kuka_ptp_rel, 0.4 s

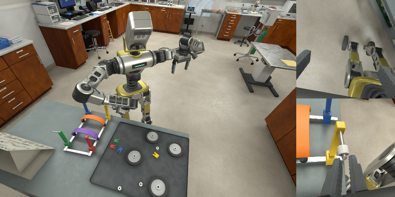R joints 100 41 -128 124 -61 95 13, 188 -240 157, -69 -38 -61, -69 59 42, 13. L joints 117 65 -74 128 -53 113 -108, 268 241 388, 0 0 -100, 0 -100 0, 110. Torso joints 478. Base. Camera 888 -403 883, -62 40 -67, 50 87 5

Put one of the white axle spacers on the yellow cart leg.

R: PTP_REL {A1 0.78, A2 3.93, A3 -1.79, A4 3.42, A5 -2.35, A6 0.13, A7 0.06}
